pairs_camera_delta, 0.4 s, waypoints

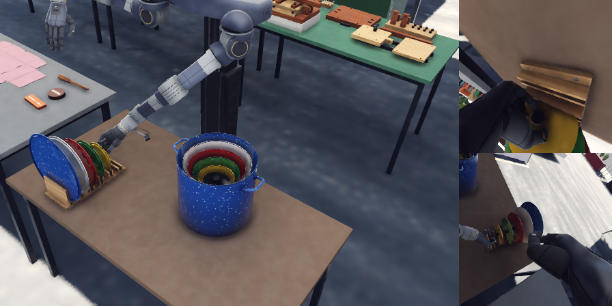R -660 -460 1787, -4 67 74, -3 74 -67, 19, tips 51 87 76, 21 120 117, 4 123 122, -13 124 115, -30 109 99. L -548 10 1917, -41 72 -56, 66 -19 -72, 25, tips 15 -19 125, 15 -74 125, 7 -43 74, -10 -40 66, -22 -39 60. Base. Camera 1345, 5 -77 -64

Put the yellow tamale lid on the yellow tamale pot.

R: position x=+0 y=+0 z=+0 grip=+1 thumb thumb_x=+0 thumb_y=+0 thumb_z=-1 index index_x=+0 index_y=+0 index_z=+0 ring ring_x=+0 ring_y=+0 ring_z=+0 little little_x=+0 little_y=+0 little_z=+0 | L: position x=-1 y=+0 z=-1 grip=-8 thumb thumb_x=+0 thumb_y=-6 thumb_z=+0 index index_x=+0 index_y=+4 index_z=+0 middle middle_x=+0 middle_y=+0 middle_z=+0 ring ring_x=+0 ring_y=+0 ring_z=-1 little little_x=+0 little_y=+0 little_z=+0 | base forward=+0 left=+0 turn_left=+0.0
